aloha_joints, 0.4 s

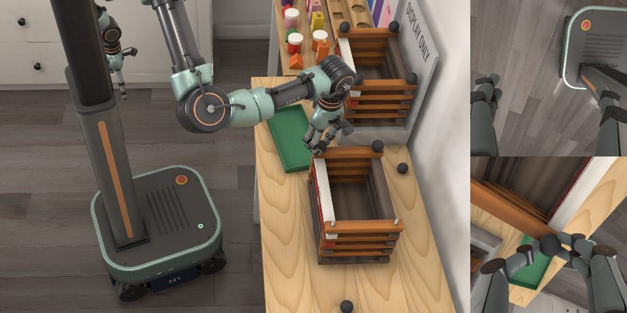R joints -7 45 100 45 -90 170, 389 -447 980, 0 0 -100, -96 -28 0, 19, tips 0 -18 145, 12 19 146, -12 17 146. L joints -41 8 68 13 -27 84, 0 300 677, 0 0 -100, 0 -100 0, 126, tips 0 75 145, 12 -74 147, -12 -74 147. Torso joints 916. Base. Camera -159 -1225 2044, 24 59 -77, 93 -36 1
[-0.716, 0.134, 1.182, 0.221, -0.472, 1.461, 1.00, 0.000, 0.075, 0.145, 0.012, -0.074, 0.147, -0.012, -0.074, 0.147, -0.118, 0.783, 1.739, 0.780, -1.573, 2.974, 0.15, 0.000, -0.018, 0.145, 0.012, 0.019, 0.146, -0.012, 0.017, 0.146, 0.916, 0.000, 0.000, 0.000]

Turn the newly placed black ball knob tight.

[-0.716, 0.134, 1.181, 0.221, -0.472, 1.461, 1.00, 0.000, 0.075, 0.145, 0.012, -0.074, 0.147, -0.012, -0.074, 0.147, -0.117, 0.786, 1.739, 0.782, -1.574, 2.971, 0.23, 0.000, -0.024, 0.145, 0.012, 0.025, 0.147, -0.012, 0.023, 0.146, 0.916, 0.000, 0.000, 0.000]
